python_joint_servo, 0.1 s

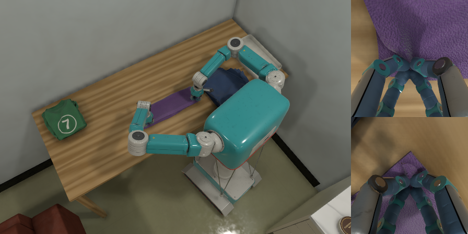R joints 90 28 -85 104 82 -78 8, 387 -17 803, 6 2 -100, 5 100 2, 5, tips 0 -8 123, 9 0 123, 0 10 123, -7 0 123. L joints 89 75 -99 108 -86 61 -7, 457 328 804, 5 -4 -100, 55 -83 7, 3, tips 0 10 122, 8 0 123, 0 -7 122, -8 0 121. Torso joints 353. Base. Camera -245 729 2351, 35 -32 -88, -67 -74 0
right.servo_j([1.563, 0.485, -1.475, 1.823, 1.435, -1.355, 0.144])
right.gripper.move(0.005)
right.move_thumb(0.000, -0.008, 0.123)
right.move_index(0.009, 0.000, 0.123)
right.move_middle(0.000, 0.010, 0.123)
right.move_ring(-0.007, 0.000, 0.123)
left.servo_j([1.545, 1.301, -1.732, 1.886, -1.506, 1.061, -0.121])
left.gripper.move(0.003)
left.move_thumb(0.000, 0.010, 0.122)
left.move_index(0.008, 0.000, 0.123)
left.move_middle(0.000, -0.007, 0.122)
left.move_ring(-0.008, 0.000, 0.121)
torso.move(0.353)
base.move(0.000, 0.000, 0.000)

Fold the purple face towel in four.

right.servo_j([1.563, 0.484, -1.477, 1.825, 1.433, -1.356, 0.147])
right.gripper.move(0.000)
right.move_thumb(0.000, 0.020, 0.099)
right.move_index(-0.030, 0.000, 0.084)
right.move_middle(0.000, -0.028, 0.085)
right.move_ring(0.031, 0.000, 0.082)
left.servo_j([1.546, 1.300, -1.734, 1.888, -1.510, 1.065, -0.115])
left.gripper.move(0.000)
left.move_thumb(0.000, -0.018, 0.098)
left.move_index(-0.029, 0.000, 0.084)
left.move_middle(0.000, 0.028, 0.086)
left.move_ring(0.026, 0.000, 0.087)
